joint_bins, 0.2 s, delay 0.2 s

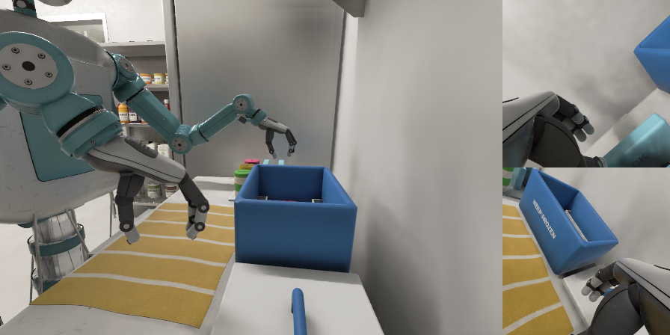R joints 55 51 -56 113 54 -66 24, 493 -191 125, 0 0 -100, 86 51 0, 61, tips 15 9 124, 21 85 126, 4 86 125. L joints 33 25 1 96 19 -76 8, 592 373 135, 19 2 -98, -98 -12 -19, 34, tips 15 -22 124, 21 -71 125, 4 -72 125. Torso joints 354. Base. Camera 687 -451 292, -24 94 -24, 97 24 0

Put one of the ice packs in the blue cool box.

128 128 128 129 128 128 128 164 128 128 128 128 128 128 128 128 128 126 128 128 128 128 130 128 89 128 128 128 128 128 128 128 128 128 128 128 128 128
